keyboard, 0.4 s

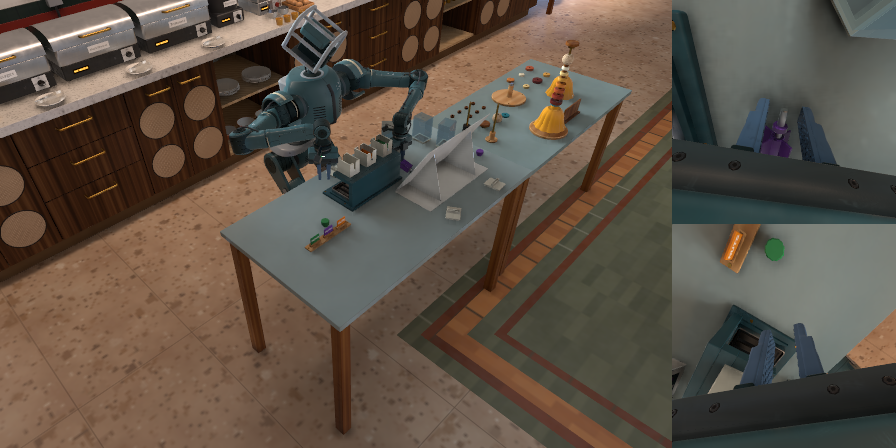R -74 1180 1638, 0 100 -1, -100 0 -2, 22. L 252 1344 1981, -1 100 0, 83 1 56, 32. Base. Camera 1362, -2 66 75, 100 2 0

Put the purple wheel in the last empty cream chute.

L> f1
